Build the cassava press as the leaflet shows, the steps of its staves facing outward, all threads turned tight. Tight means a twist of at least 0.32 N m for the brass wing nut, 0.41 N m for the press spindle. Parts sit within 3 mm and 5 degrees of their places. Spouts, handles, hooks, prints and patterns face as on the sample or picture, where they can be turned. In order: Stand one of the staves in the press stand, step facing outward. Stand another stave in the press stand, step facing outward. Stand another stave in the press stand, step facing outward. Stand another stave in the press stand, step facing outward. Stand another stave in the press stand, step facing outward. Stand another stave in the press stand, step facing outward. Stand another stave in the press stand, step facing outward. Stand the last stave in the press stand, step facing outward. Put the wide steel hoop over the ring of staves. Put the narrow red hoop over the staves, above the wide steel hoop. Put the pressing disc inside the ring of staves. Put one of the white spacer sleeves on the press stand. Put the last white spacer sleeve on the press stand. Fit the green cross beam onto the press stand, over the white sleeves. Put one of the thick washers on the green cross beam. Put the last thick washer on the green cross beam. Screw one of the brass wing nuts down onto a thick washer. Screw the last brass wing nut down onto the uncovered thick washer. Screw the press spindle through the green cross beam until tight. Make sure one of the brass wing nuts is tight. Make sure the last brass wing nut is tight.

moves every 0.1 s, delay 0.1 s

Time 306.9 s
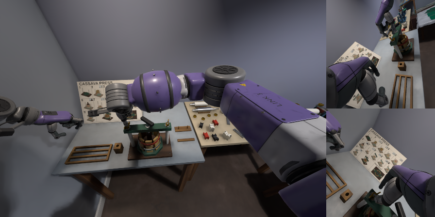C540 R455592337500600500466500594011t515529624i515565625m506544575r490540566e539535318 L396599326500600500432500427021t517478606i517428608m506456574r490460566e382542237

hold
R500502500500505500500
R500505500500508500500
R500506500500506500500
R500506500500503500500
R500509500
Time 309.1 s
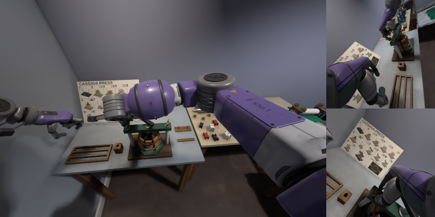C540 R455599337500600500491500600009t515530624i515564625m506544573r490540566e533540316 L396599326500600500432500427021t517478606i517428608m506456574r490460566e382542237

R500500500500523500500m500500498r500500498
R500500500500516500500t502503499i500497499
R501500500500508500500i500496499m500500498r500500498
Rt504504499
hold
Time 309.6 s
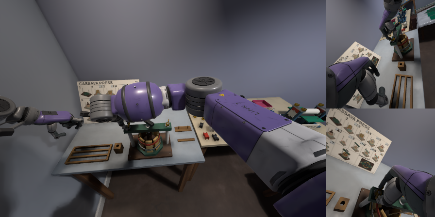C540 R455599337499600500516500599010t510530624i516564625m506544571r490540563e527542315 L396599326500600500432500427021t517478606i517428608m506456574r490460566e382542237

hold
R501500499500506499500
R501500499500512499500
R501500500500521500500e482501494
R502500500500527500500
R502500499500524499500
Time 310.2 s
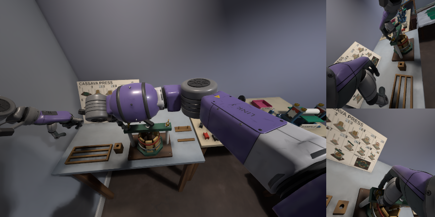C540 R455599337499600500537500593009t505530623i517564625m506544571r490540563e520543312 L396599326500600500432500427021t517478606i517428608m506456574r490460566e382542237

R503500498499517499500
R503500498499510500500
hold
hold
R503500498499511499500e491493497
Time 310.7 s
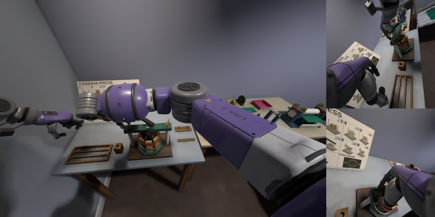C540 R455599337499600500554500584008t502531622i518563625m506544571r490540563e517544311 L396599326500600500432500427021t517478606i517428608m506456574r490460566e382542237

R503500498499520499500
R503500498500523499500
R503500497500523499500e482501491
R503500497499515499500
hold
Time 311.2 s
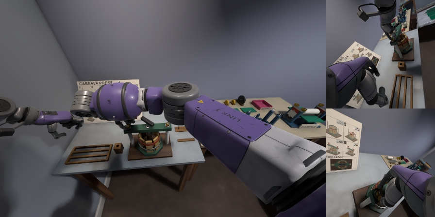C540 R455599337499600501576500565007t499531622i519563626m506544571r490540563e509542307 L396599326500600500432500427021t517478606i517428608m506456574r490460566e382542237

hold
hold
R503499497500508500500
R503499497500512500500
R502499497500513499500
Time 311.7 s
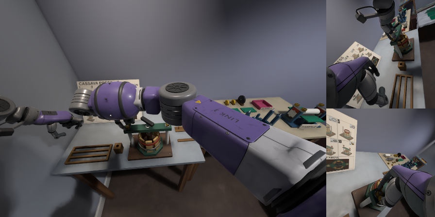C540 R455600337499600500579501561007t498531621i519563626m506544571r490540563e508543306 L396599326500600500432500427021t517478606i517428608m506456574r490460566e382542237

R502499497500513499500
R502499496500510499500
hold
R502499496
hold
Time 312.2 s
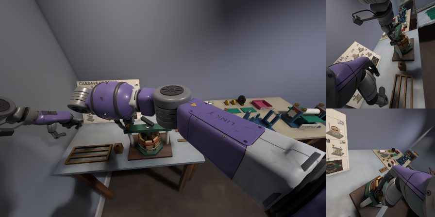C540 R455600337499600500586501551007t497532621i519563625m506544571r490540563e505543305 L396599325500600500432500427021t517478606i517428608m506456574r490460566e382542237

Rt518504502i496497499m500500499r500501499
R502499496500507499500t518506501i497494498m500500498r500501498
R502499496500511499500m500500497r500500497
R502499496499512499500m500500497r500500497
R502499495499512500500t519505502m500500497
R502499495500509500500m500501498r500501498
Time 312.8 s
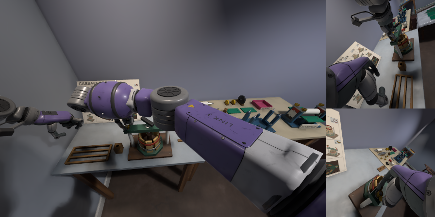C540 R455600338499600500590501543004t494533620i520561625m506544567r490541559e503543303 L396599325500600500432500427021t517478606i517428608m506456574r490460566e382542237

hold
Rt521503503i496498499
Rt521502503i496499499m500500501r500500501
R502499494499503499500t518502503i497499500r500500502
R502499494499495499500t518501503i497501500m500499503r500499503e504497503
R502499494500484499500t517497504i496503500m500499505r500499505e514496510
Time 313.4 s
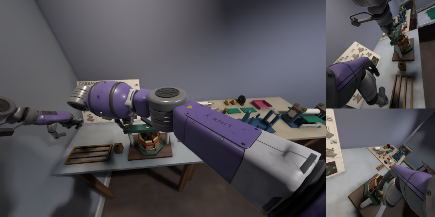C540 R455600338499600500591501540005t493533620i520561625m506544566r490542559e502543302 L396599325500600500432500427021t517478606i517428608m506456574r490460566e382542237

R502499495500469500500t516495504i496505500m500500506r500499505e527495517
R502500497499459500500t514495503i496505500m500500505r500499505e535493520
R503500498499463499500t516495502i496505500
R502499498500473499500t516495501i496505500r500500501
R501494499500486500500t514496501
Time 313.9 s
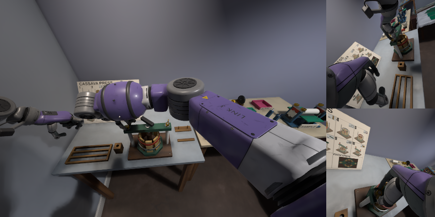C540 R455600337500600500552500585011t511528624i517564625m506544574r490540566e517540312 L396599326500600500432500427021t517478606i517428608m506456574r490460566e382542237

R501486500i496505501
R501473501t510497501
R500461500t509500500i497503500e501476502
R500457499t502503499i499499499e500466501
R500462500t494503499i501498499e500464499
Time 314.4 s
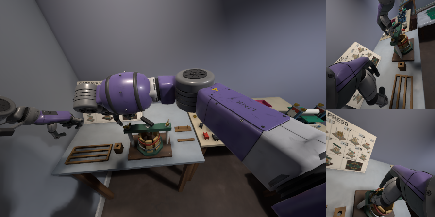C540 R455587337499600500546500589018t523524625i514570626m506544574r490540566e519531313 L396599326500600500432500427021t517478606i517428608m506456574r490460566e382542238

R500470500t492502500i500497500e500470498
R500483500i500498500e499482498
R500492500i500499500e499491499
hold
hold
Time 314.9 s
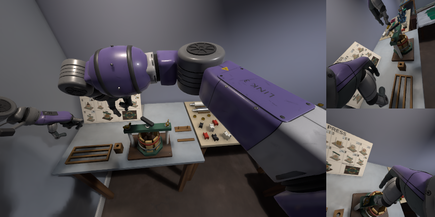C540 R455576337500600500546500589014t515526625i515567625m506544574r490540566e519521313 L396599326500600500432500427021t517478606i517428608m506456574r490460566e382542238

hold
hold
hold
hold
hold
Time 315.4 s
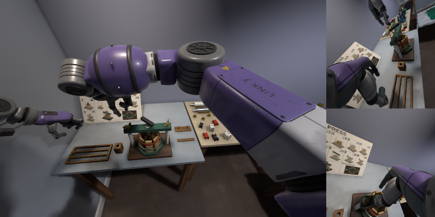C540 R455576337500600500546500589014t515526625i515567625m506544574r490540566e519521313 L396599326500600500432500427021t517478606i517428608m506456574r490460566e382542238

hold
hold
hold
hold
hold
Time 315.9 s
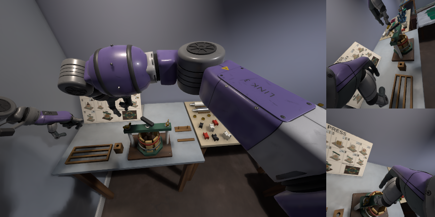C540 R455576337500600500546500589014t515526625i515567625m506544574r490540566e519521313 L396599326500600500432500427021t517478606i517428608m506456574r490460566e382542238

done
